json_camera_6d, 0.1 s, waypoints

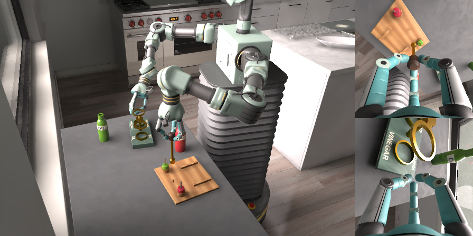R -222 -33 1544, -29 93 -24, -92 -34 -18, 9, tips 0 -12 146, 11 6 147, -11 6 147. L -21 66 1140, 0 84 55, -96 16 -24, 22, tips 0 19 146, 17 -10 146, -16 -9 145. Base. Camera 880, 0 -84 -55
{"right": {"position": [-0.222, -0.033, 1.544], "rotation": [0.251, -0.166, -0.954, -0.922, -0.340, -0.183], "gripper": 0.009, "thumb": [0.000, -0.012, 0.146], "index": [0.011, 0.006, 0.147], "middle": [-0.011, 0.006, 0.147]}, "left": {"position": [-0.021, 0.066, 1.140], "rotation": [0.291, 0.526, -0.799, -0.957, 0.158, -0.244], "gripper": 0.022, "thumb": [0.000, 0.019, 0.146], "index": [0.017, -0.010, 0.146], "middle": [-0.016, -0.009, 0.145]}, "base": [0.000, 0.000, 0.000]}

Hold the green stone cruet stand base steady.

{"right": {"position": [-0.222, -0.033, 1.545], "rotation": [0.241, -0.171, -0.955, -0.926, -0.334, -0.174], "gripper": 0.009, "thumb": [0.000, -0.012, 0.147], "index": [0.011, 0.006, 0.147], "middle": [-0.011, 0.006, 0.147]}, "left": {"position": [-0.037, 0.014, 1.187], "rotation": [0.642, 0.422, -0.640, -0.767, 0.352, -0.537], "gripper": 0.008, "thumb": [0.000, 0.002, 0.137], "index": [-0.004, 0.002, 0.133], "middle": [0.004, 0.002, 0.133]}, "base": [0.000, -0.001, 0.000]}
